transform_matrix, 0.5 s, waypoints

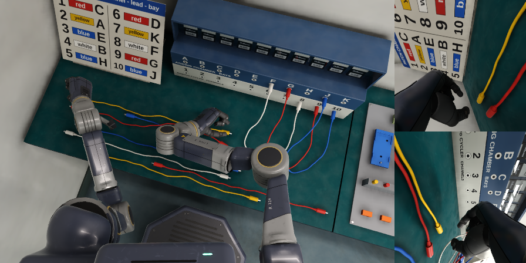R 488 11 58, 6 -77 -63, 100 5 3, 13, tips 15 27 124, 15 67 126, 6 44 74, -10 41 66, -21 39 60. L 462 547 56, -1 76 -65, -100 -4 -3, 13, tips 15 -27 124, 15 -66 125, 7 -43 74, -10 -41 66, -21 -39 60. Base. Camera 149 -10 1148, 27 9 -96, 29 -96 -1
right matrix: -0.010 0.998 0.059 0.488 0.635 0.052 -0.771 0.011 -0.772 0.030 -0.634 0.058; gripper: 0.013; thumb: 0.015 0.027 0.124; index: 0.015 0.067 0.126; middle: 0.006 0.044 0.074; ring: -0.010 0.041 0.066; little: -0.021 0.039 0.060
left matrix: 0.048 -0.999 -0.006 0.462 -0.645 -0.035 0.764 0.547 -0.763 -0.033 -0.645 0.056; gripper: 0.013; thumb: 0.015 -0.027 0.124; index: 0.015 -0.066 0.125; middle: 0.007 -0.043 0.074; ring: -0.010 -0.041 0.066; little: -0.021 -0.039 0.060
base: 0.000 0.000 0.000

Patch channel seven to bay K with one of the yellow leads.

right matrix: -0.010 0.998 0.062 0.488 0.639 0.054 -0.768 0.014 -0.769 0.032 -0.638 0.056; index: 0.015 0.067 0.125; middle: 0.007 0.044 0.074; little: -0.021 0.039 0.059
left matrix: 0.046 -0.999 -0.006 0.461 -0.646 -0.035 0.763 0.551 -0.762 -0.031 -0.647 0.055; gripper: 0.012; index: 0.015 -0.067 0.125; middle: 0.006 -0.044 0.074
